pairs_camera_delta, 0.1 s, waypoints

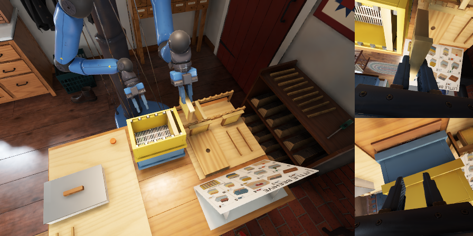R -176 -49 918, 35 91 21, 93 -37 7, 35. L 38 -77 743, 14 87 47, 94 -27 21, 19. Base. Camera 921, 4 -55 -83

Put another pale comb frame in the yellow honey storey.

R: position x=+0 y=+0 z=+0 rotation rx=+0.1 ry=+0.2 rz=-0.4 | L: position x=-59 y=+21 z=-41 rotation rx=-0.2 ry=-0.8 rz=-0.4 grip=-19 | base forward=+0 left=+0 turn_left=+0.0
